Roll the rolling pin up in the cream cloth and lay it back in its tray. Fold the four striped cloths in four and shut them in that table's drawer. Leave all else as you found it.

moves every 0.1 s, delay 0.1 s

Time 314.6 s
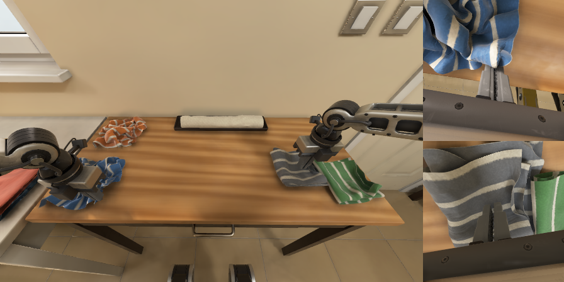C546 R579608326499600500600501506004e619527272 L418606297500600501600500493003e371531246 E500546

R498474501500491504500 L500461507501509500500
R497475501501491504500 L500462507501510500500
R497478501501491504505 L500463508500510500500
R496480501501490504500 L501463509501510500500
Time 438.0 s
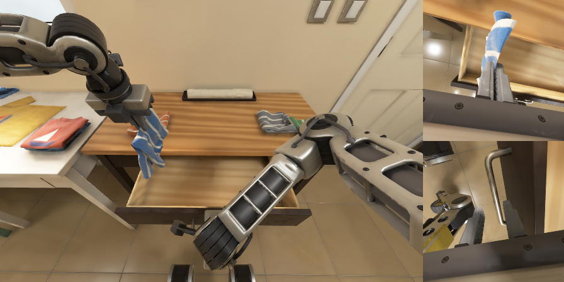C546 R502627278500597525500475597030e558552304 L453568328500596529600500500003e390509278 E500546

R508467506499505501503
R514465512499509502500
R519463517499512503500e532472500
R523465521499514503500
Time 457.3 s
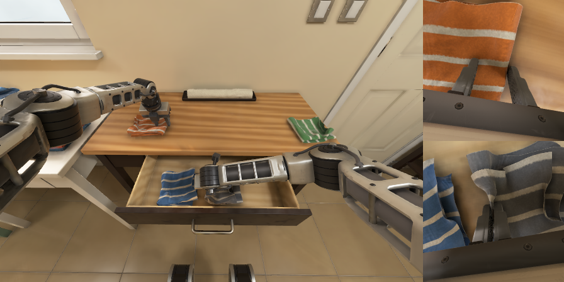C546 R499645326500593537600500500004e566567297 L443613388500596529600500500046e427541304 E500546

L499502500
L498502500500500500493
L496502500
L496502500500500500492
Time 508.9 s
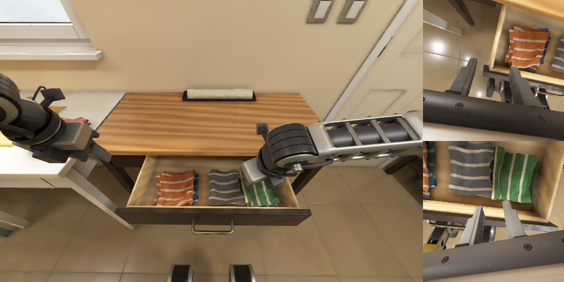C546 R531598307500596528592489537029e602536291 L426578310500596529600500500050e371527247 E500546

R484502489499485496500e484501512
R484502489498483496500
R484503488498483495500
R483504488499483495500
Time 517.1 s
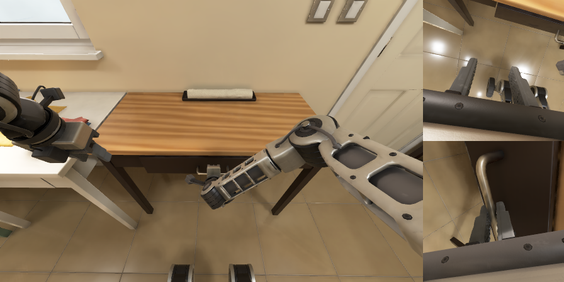C546 R502640339500565576500424565011e554555304 L426577310500596529600500500050e371527247 E500546

R499498509
R499498511
R499498513
R499497514
R499497514
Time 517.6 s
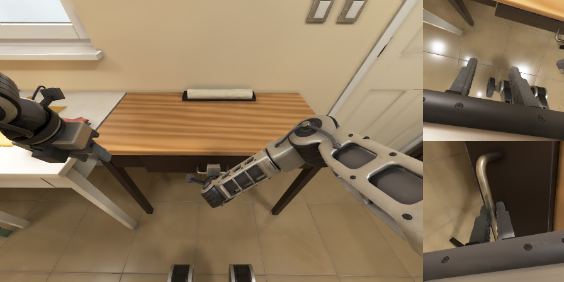C546 R502640341500565576500424565011e554555304 L426577310500596529600500500050e371527247 E500546

R499497514
R499497513
R499497513
R499497514
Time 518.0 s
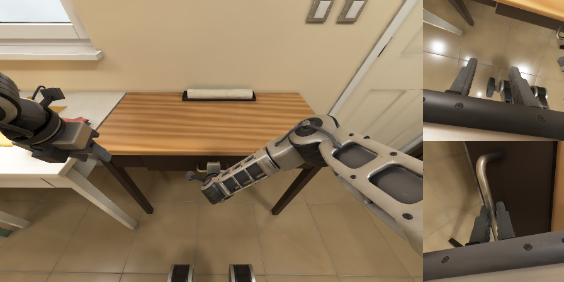C546 R502640343500565576500424565011e554554304 L426577310500596529600500500050e371527247 E500546

R499497514
R499497513
R499497512
R499497512
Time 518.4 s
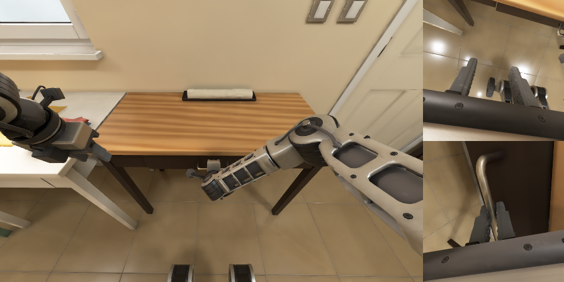C546 R502640346500565576500424565011e554554304 L426577310500596529600500500050e371527247 E500546

R499497512
R499497512
R499497512
R499497512
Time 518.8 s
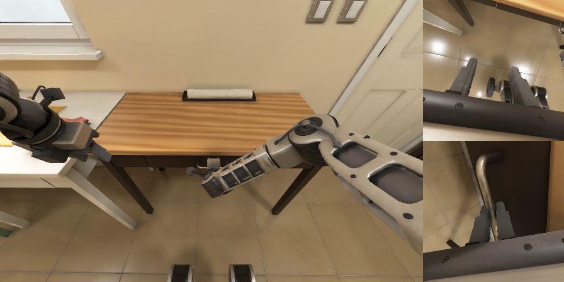C546 R502640348500565576500424565011e554554304 L426577310500596529600500500050e371527247 E500546

hold
hold
R499497508503500500510
R499497505503500500519
R499497502
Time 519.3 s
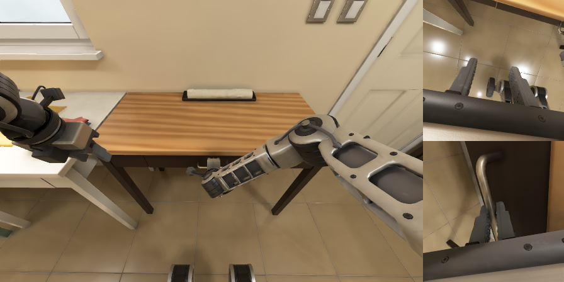C546 R502640348500564577500423564024e554554304 L426577310500596529600500500050e371527247 E500546

R500501494
R501500495
hold
R500497496
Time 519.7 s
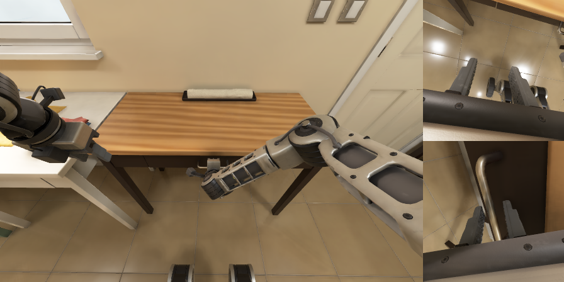C546 R502640347500564577500423564030e554554303 L426577310500596529600500500050e371527247 E500546

R500494492
R500490487e501491503
R500486483
R499484481
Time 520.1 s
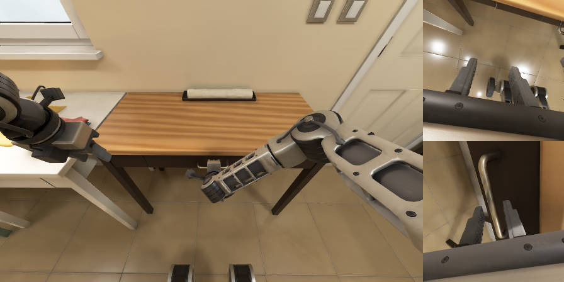C546 R502636342500564577500423564030e554552304 L426577310500596529600500500050e371527247 E500546

R500483481500500500508
R503482481499500500500
R507481480498501500515
R512480479497501500500
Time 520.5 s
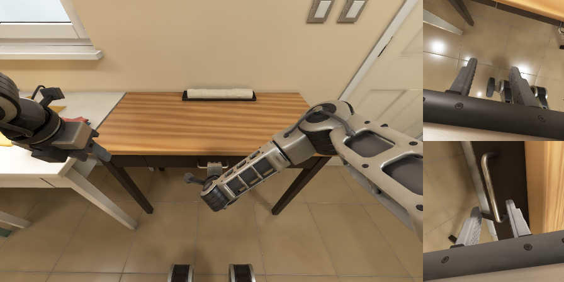C546 R503627332500565576500424565046e558546306 L426577310500596529600500500050e371527247 E500546

R517479478496500500508
R521478478495500500500
R525477478494500500508
R527476479493500500500e529475497
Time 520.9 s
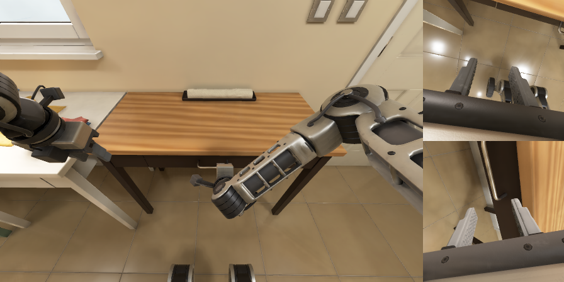C546 R511618324500569572500428569062e565540306 L426577310501596529600500500050e371527247 E500546

R528476481493501500508e530472495 Le500500500
R529476485493501500500
R529476488492500499504
R530475491492500499500
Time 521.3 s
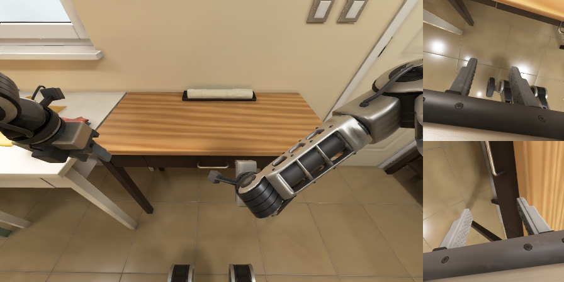C546 R524607316500577564501436577074e579529304 L426577310501596529600500500050e371527247 E500546

R533474493492500500504e548475472
R537473494490500500500e558484460
R540471494489500500504e557487450
R541471495489500500500e552493444
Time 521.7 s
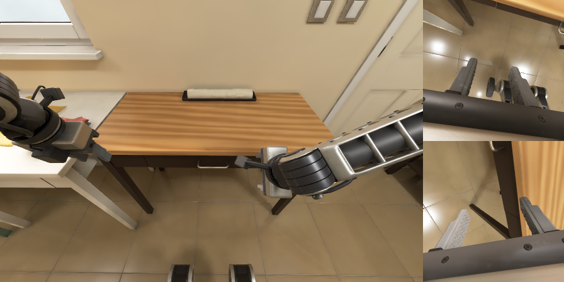C546 R539596313500585552500448585082e601518291 L426577310501596529600499500050e371527247 E500546

R540472495489500500504e544498443
R538474495490500500500
R534477495491500500504
R528481496492500499500
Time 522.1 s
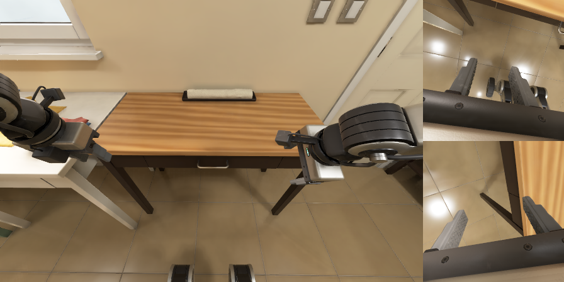C546 R556583310499592539501461592090e621517266 L426578310501596529600499500050e371527247 E500546

R521486497494500499500
R512493498
R504498499
R500500500499500499500
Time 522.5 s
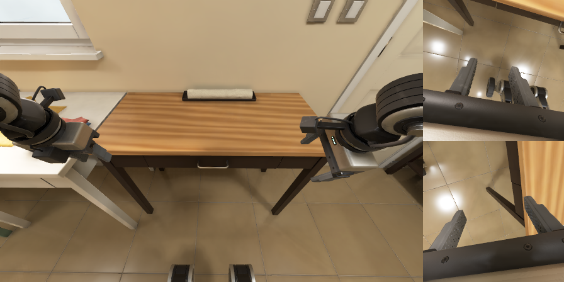C546 R564578309500595532500468595090e626519255 L426578310500596529600500500050e371527247 E500546

hold
hold
hold
hold
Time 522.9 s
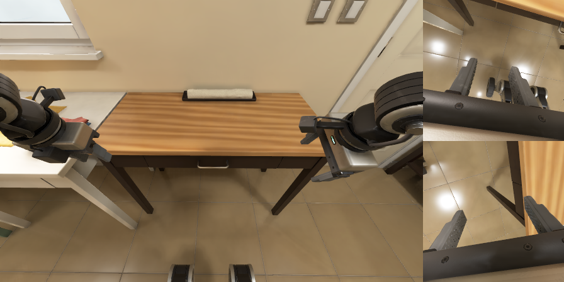C546 R564578309500595531500469595090e626519256 L426578310500596529600500500050e371527247 E500546

hold
hold
hold
hold
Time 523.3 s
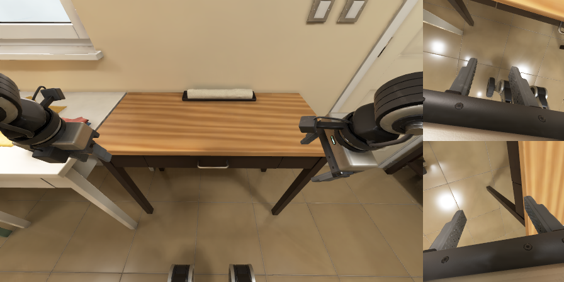C546 R564578309500595531500469595090e626519256 L426578310500596529600500500050e371527247 E500546

hold
hold
hold
hold
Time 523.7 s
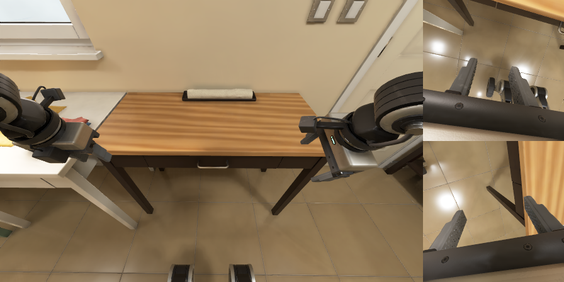C546 R564578309500595531500469595090e626519256 L426578310500596529600500500050e371527247 E500546

done
